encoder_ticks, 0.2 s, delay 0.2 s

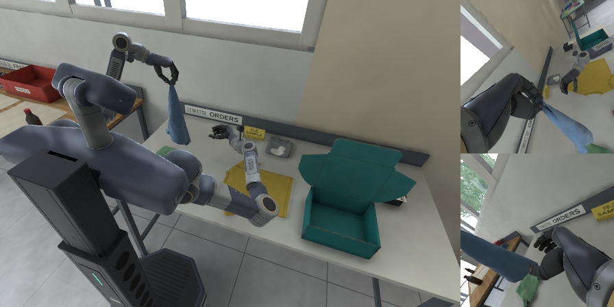R joints 65 62 -87 87 137 -38 7, 546 -122 221, -8 98 -17, 100 8 0, 40, tips 15 19 124, 21 74 125, 4 74 125, -13 75 122, -27 76 109. L joints 20 92 -25 74 81 -100 -10, 523 64 460, 12 -26 -96, -46 84 -29, 0, tips 15 -41 122, 21 -55 124, 4 -55 125, -12 -51 122, -27 -54 110. Torso joints 545. Base. Camera -334 -491 923, 72 22 -66, 33 -94 4
2789,2758,1063,3040,3608,1619,2127,40,15,19,124,21,74,125,4,74,125,-13,75,122,-27,76,109,2271,3093,1767,2887,2973,915,1933,0,15,-41,122,21,-55,124,4,-55,125,-12,-51,122,-27,-54,110,545,0,0,2048

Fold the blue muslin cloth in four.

2748,2759,1087,2994,3623,1565,2107,40,15,20,124,21,74,125,4,74,125,-13,75,122,-27,77,109,2259,3097,1787,2842,3032,872,1808,0,15,-44,122,21,-53,124,4,-54,124,-12,-51,122,-27,-54,110,545,0,0,2048
